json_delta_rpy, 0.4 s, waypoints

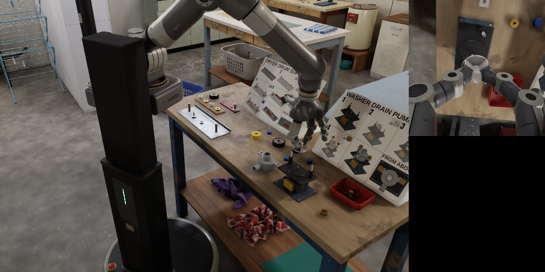R 187 -583 203, 2 0 -100, 95 -31 2, 9, tips 0 -18 175, 30 95 177, 0 14 178, -30 94 177. Base. Camera -867 -898 866, 70 49 -51, 56 -83 -2

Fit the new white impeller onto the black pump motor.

{"arm": {"position": {"x": -6.8, "y": -3.0, "z": -32.5}, "rotation": {"roll": -0.5, "pitch": -1.0, "yaw": 0.5}, "grip": 0.00, "thumb": {"thumb_x": 0.0, "thumb_y": 9.7, "thumb_z": -3.5}, "index": {"index_x": 0.0, "index_y": -0.1, "index_z": 0.1}, "middle": {"middle_x": 0.0, "middle_y": -15.2, "middle_z": -6.2}, "ring": {"ring_x": 0.0, "ring_y": -0.1, "ring_z": 0.1}}}
